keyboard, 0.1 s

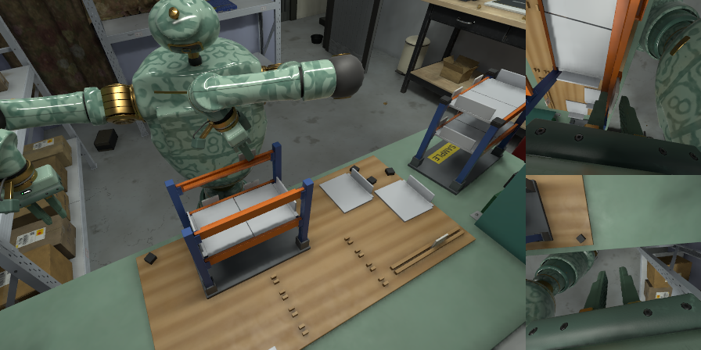R -514 518 396, 0 100 0, -81 0 -58, 21. L -66 498 574, 31 94 16, -44 0 90, 21. Base. Camera 813, -3 71 70, 100 5 0

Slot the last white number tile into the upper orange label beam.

L> r2
